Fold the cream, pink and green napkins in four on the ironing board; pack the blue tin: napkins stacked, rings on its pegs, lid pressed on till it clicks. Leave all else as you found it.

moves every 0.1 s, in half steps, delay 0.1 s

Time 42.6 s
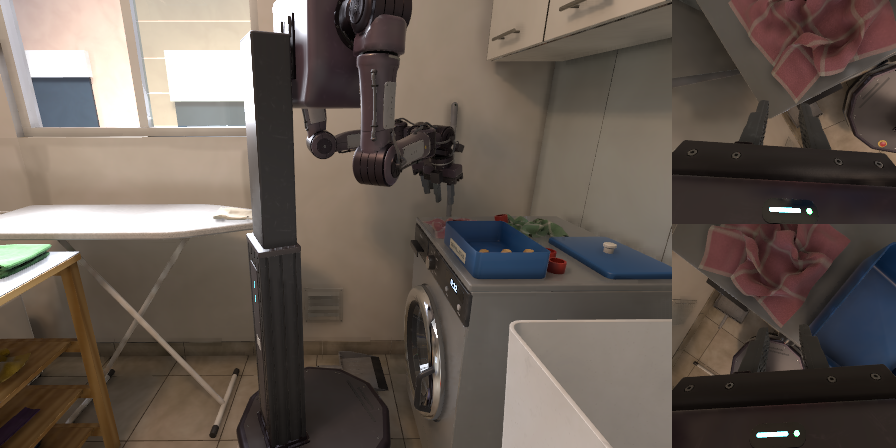C517 R587569531521596521567501426034e520526449 L587569577527596507443522421034e485524564

hold
hold
hold
hold
hold
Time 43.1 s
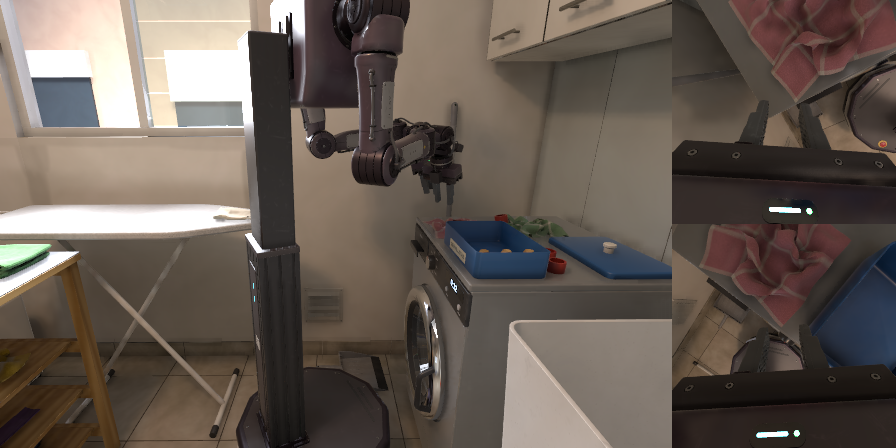C517 R587569531521596521567501426034e520526450 L587569577527596507443522421034e486524564

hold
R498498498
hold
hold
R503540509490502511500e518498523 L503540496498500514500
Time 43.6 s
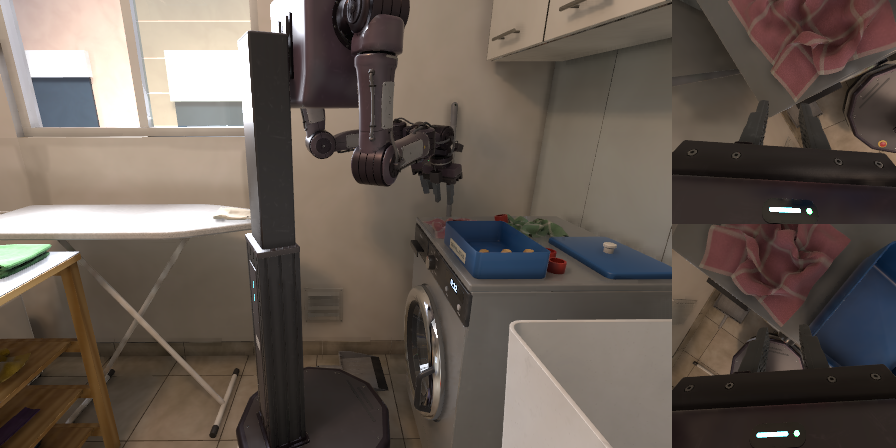C517 R587569531521596521567501426034e520526450 L586569577528596507443522421034e486524564

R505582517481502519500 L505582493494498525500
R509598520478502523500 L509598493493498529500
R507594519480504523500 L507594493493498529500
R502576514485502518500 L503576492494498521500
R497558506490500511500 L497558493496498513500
